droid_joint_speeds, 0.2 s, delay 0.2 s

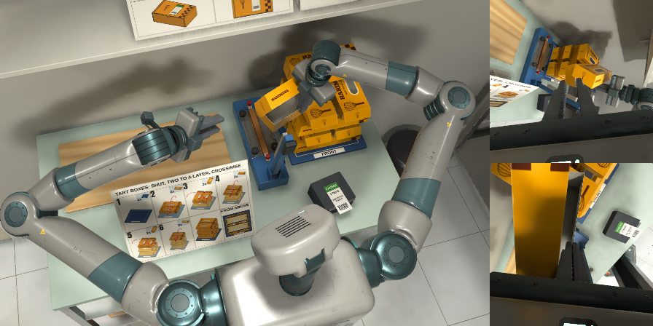R joints 104 45 -89 107 -82 91 130, 602 -225 366, 12 6 -99, -91 -38 -13, 1. L joints 88 48 -61 135 78 -64 128, 537 55 475, 47 -68 -57, 36 -45 82, 22. Torso joints 850. Base. Camera -165 203 1578, 45 -15 -88, -26 -97 3

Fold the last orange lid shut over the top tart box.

[-0.08, 0.27, -0.04, -0.24, -0.15, -0.02, 0.04, 1.00, 0.01, 0.06, 0.03, 0.05, 0.06, 0.00, 0.00, 0.83, -0.001, 0.000, 0.000, 0.00]
